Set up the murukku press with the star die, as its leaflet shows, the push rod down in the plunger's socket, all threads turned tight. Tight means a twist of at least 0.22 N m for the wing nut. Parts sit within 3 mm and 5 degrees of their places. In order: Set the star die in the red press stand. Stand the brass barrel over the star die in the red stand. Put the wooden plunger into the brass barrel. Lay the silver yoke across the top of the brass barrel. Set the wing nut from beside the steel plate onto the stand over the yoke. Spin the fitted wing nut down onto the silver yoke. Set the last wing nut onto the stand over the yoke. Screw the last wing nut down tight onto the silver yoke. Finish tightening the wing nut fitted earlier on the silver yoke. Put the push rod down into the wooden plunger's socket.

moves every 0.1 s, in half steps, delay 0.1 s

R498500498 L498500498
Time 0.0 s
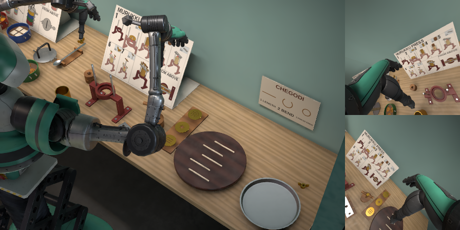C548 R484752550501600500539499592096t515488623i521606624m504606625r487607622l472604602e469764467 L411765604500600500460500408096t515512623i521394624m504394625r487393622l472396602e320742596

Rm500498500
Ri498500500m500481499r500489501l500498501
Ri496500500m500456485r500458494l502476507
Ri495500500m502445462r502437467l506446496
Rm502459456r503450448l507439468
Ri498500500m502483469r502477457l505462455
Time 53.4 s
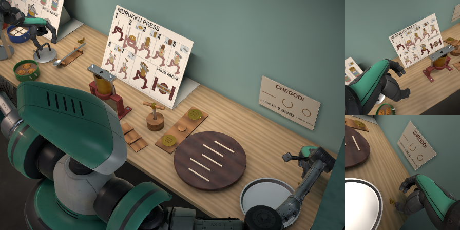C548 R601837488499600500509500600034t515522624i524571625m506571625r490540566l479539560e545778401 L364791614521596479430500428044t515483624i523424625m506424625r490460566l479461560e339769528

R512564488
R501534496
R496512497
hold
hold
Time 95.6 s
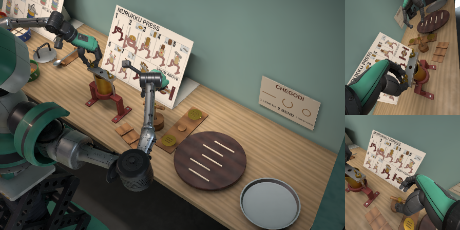C548 R463804561466592518546499589042t515518624i524575625m506576625r490540566l479540559e462771444 L407806600500600500400500494008t516465624i524440625m505445624r490457555l478458551e301775618

L496502499t497490497i499507498m500504499
L496496499t499497499i500502499m500501499
L498482500t500501500i500499500m500499500e506488501
L504466501t500502500i500499500
L536464502t500502500i500499500m500499500
L567480501t500505500i500495500m500492500r500502502l500501502
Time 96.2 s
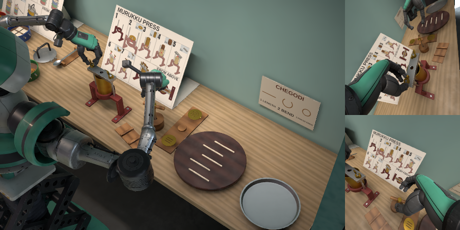C548 R463804561466592518545499589042t515518624i524575625m506576625r490540566l479540559e462771444 L408801600500600500400500494011t516467624i524439625m506444624r490457555l478458551e304772618

L559506500t499510500i500490500m500486501r500501504l500501503
L531524499t499513500i499487500m500484501r500502507l501503504
L508528491i499491500r500501506l501501505
L501518484m501494500r500501503
L492510474i500499500r500500502l500500503
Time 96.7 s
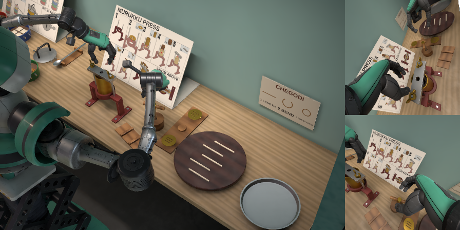C548 R463804561466592518545499589042t515518624i524575625m506576625r490540566l479540559e462771444 L419803600500600500400500494038t515479624i524426626m506427626r490459562l479461555e313773618

L483504469r500500502
L469504478t502503501l500500502
L459502491500498500500t504506501r500500502
L457502515500492500500t504509502
L464504534500488500500t501512501e466498498
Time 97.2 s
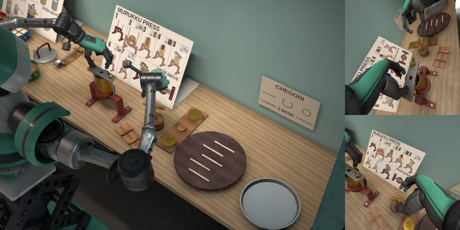C548 R464804561466592518546499589042t515518624i524575625m506576625r490540566l479540559e462771444 L414804596500600500400500494034t515474623i524425625m507425625r490459565l478461559e309773618

L484502546500486500500t499510501
L504500547500484500500t497507500
L524502537500484500500t496503500
L537502523500484500500t496498500
L540500501500484500500t498496500
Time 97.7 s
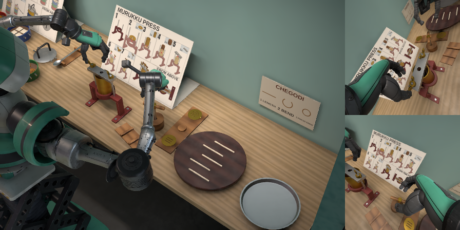C548 R463804561466592518545499589042t515518624i524575625m506576625r490540566l479540559e462771444 L412805606500600500402500482048t516488625i524425625m507425625r490459566l478461559e305773618

L536498482500484500500t500495500
L520498467502486498500
L505500460502486498500
L484502463500484500500
L469500468500484500500t501499500e492492501
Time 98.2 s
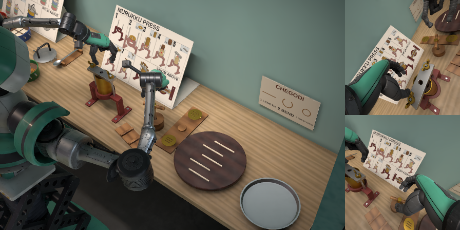C548 R463804561466592518545499589042t515518624i524575625m506576625r490540566l479540559e462771444 L419805602500600500405500468043t514482625i524425625m507425625r490459566l478461559e314772618

L456500482500484500500t504501500
L451500500500484500500t503507500
L456502521500484500500t501509500
L467502539500484502500t497510501
L486502548500484502500t496507500
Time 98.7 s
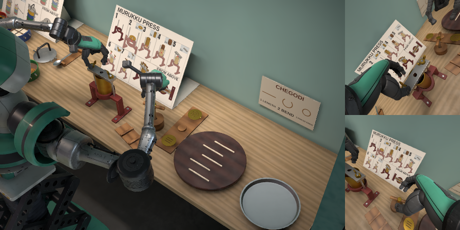C548 R463804561466592518546499589042t515518624i524575625m506576625r490540566l479540559e462771444 L411805600501600500411501455039t519479624i524425625m507425625r490459566l478461559e308771618

L506502548500486500500t495505500
L525502533500486500500t496500500
L538500515500486500500t498497500
L539500495502484500500t499496500
L532500479502484500500t501496500e551490497
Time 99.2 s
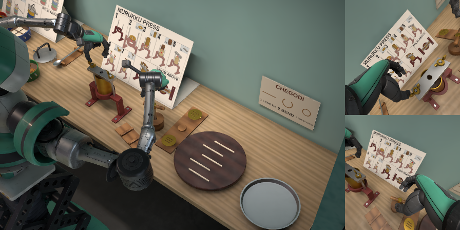C548 R463804561466592518546499589042t515518624i524575625m506576625r490540566l479540559e462771444 L415805610500600499418500443046t514485624i524425625m507425625r490459566l478461559e313771618

L514500464500484500500
L499498459500484498500
L478500462500484498500
L463502469500486500500
L454502486500486502500t502505501
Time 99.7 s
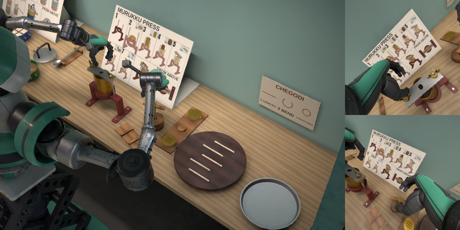C548 R463804561466592518545499589042t515518624i524575625m506576625r490540566l479540559e462771444 L417805602501600500426500432038t514477624i524425625m507425625r490459566l478461559e318769618

L450502506500484502500t499507501
L457502527500484500500t497507501
L471502542500484500500t496506500
L492502545500486500500t495504500
L511500542502486500500t495500499
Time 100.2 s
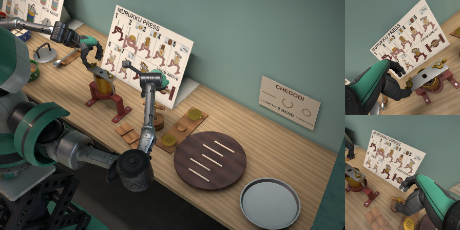C548 R463804561466592518546499589042t515518624i524575625m506576625r490540566l479540559e462771444 L407805606500600500438500422047t517486625i524425625m507425625r490459566l478461559e312770618

L528500527502484500500t497496499e533494498
L537500510500484500500t500495499e550490494
L539500488500484500500t503495500
L529500471502484500500t504497500
L513498462502484500500
